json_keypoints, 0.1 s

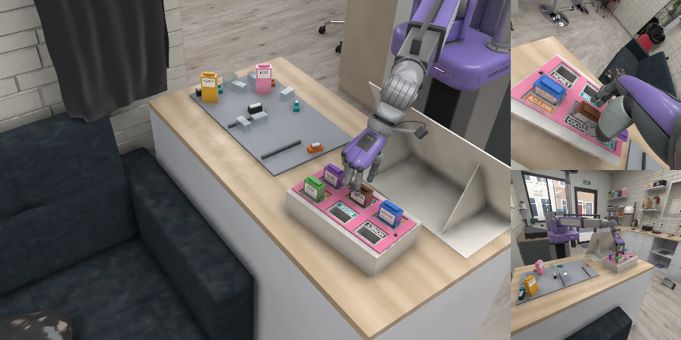R 689 337 1007, -10 -1 -100, 99 7 -10, 39, tips 15 21 122, 24 74 123, 6 75 123, -8 31 77, -18 31 69. Base. Camera 1453 959 1869, -44 -61 -65, -82 58 1
{"arm": {"points": [700.7, 338.7, 1126.7, 660.2, 335.1, 1010.1, 718.3, 339.2, 1004.5], "thumb": [15.0, 20.8, 121.9], "index": [23.7, 74.1, 123.4], "middle": [6.3, 74.5, 122.9], "ring": [-8.4, 30.7, 77.1], "little": [-18.0, 31.2, 68.6]}, "base": [0.0, 0.0, 0.000]}

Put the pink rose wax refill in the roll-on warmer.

{"arm": {"points": [695.2, 311.0, 1164.1, 652.9, 311.3, 1047.7, 714.2, 309.6, 1041.7], "thumb": [15.1, 19.7, 121.9], "index": [23.7, 76.0, 123.4], "middle": [6.2, 75.5, 122.9], "ring": [-8.4, 30.7, 76.9], "little": [-17.9, 31.7, 70.0]}, "base": [0.2, -0.2, 0.000]}
